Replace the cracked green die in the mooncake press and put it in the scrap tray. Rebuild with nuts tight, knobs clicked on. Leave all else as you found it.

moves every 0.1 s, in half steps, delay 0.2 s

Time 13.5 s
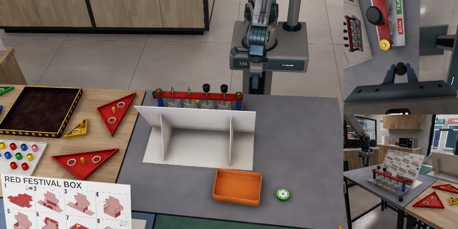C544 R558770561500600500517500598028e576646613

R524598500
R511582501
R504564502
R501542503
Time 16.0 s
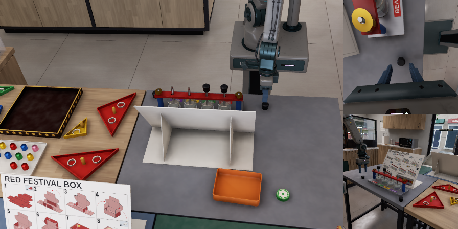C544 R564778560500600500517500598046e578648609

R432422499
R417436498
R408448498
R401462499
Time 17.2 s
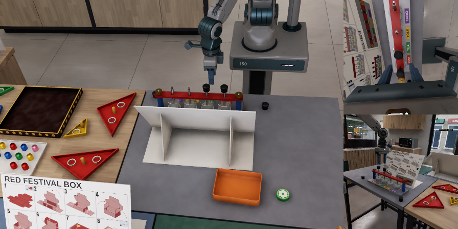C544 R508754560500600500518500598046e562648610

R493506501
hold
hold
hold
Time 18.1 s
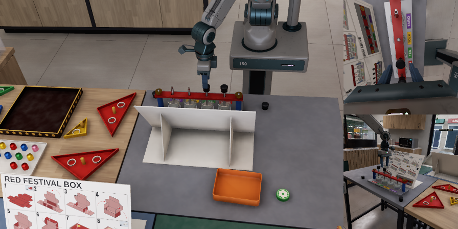C544 R505761560500600500517500598046e559651606

R501520503
hold
R500500500
hold
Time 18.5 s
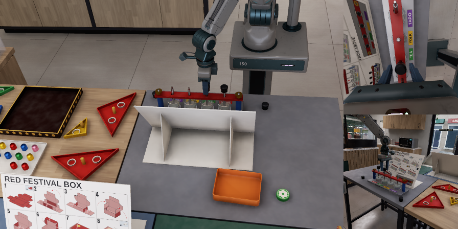C544 R505766560500600500517500598046e558652603

R500500500500500500460
R500500500500500500460
R500500500500500500462
hold
hold
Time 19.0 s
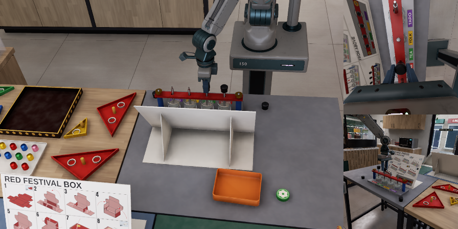C544 R505766560500600500517500598028e558652603

hold
R500478500
R500456500
R500448500
R500456500
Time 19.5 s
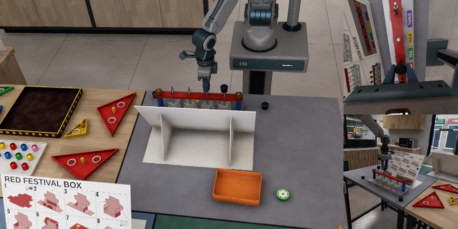C544 R505761560500600500518500598028e559651605

R501468498
R500474500
R500476500
R503472499
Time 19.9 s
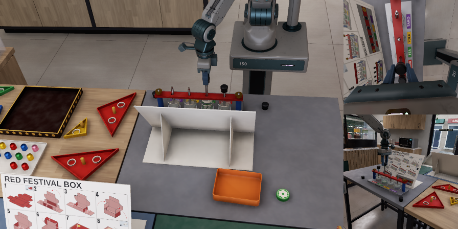C544 R505754560500600500517500598028e561649609

R518482495
R536490490
R565500484
R588508478
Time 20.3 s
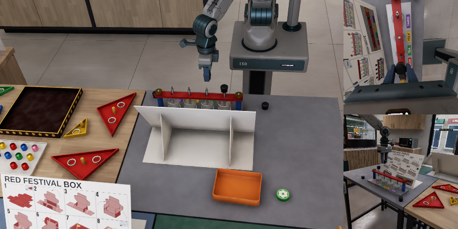C544 R509750559500600500518500598028e563647612

R599516474
R600520472
R599524474
R599526474
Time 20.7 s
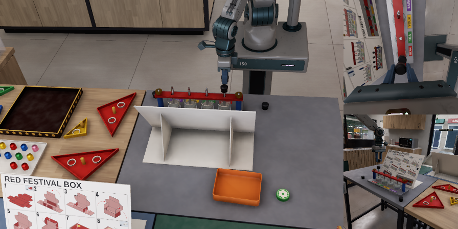C544 R529753553499600500517500598028e569646615

R596534475
R593544478
R584558478
R574570480
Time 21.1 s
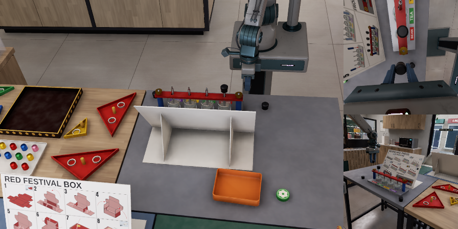C544 R550760548500600500517500598028e575647611

R561582485
R545590488
R530596492
R517598497
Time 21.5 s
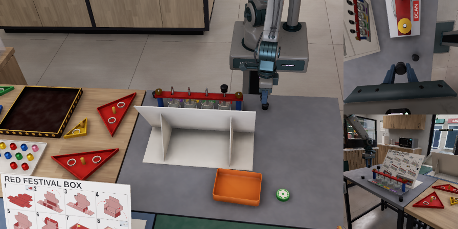C544 R563777544500600500517500598028e580653599

R507582499
R502562501
R502540501
R499524502
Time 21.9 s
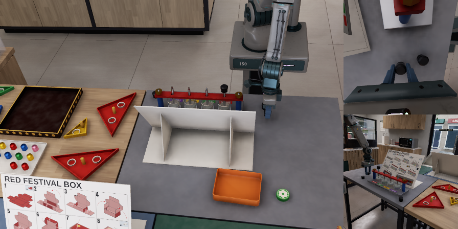C544 R566795544500600500517500598028e581662587

R499510502
hold
hold
R500500500
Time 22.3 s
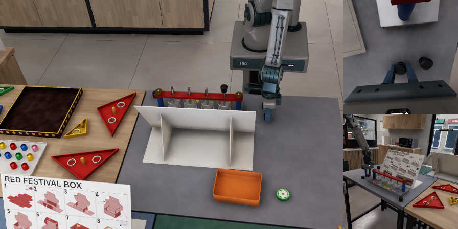C544 R566798544500600500518500598028e580663585

hold
hold
hold
R500500500500500500518
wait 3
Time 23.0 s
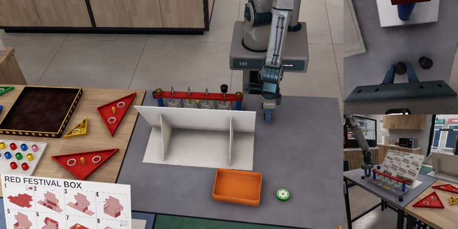C544 R566798544500600500518500598046e580663585

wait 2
R498476499
R498448499
R495418502
R488402503
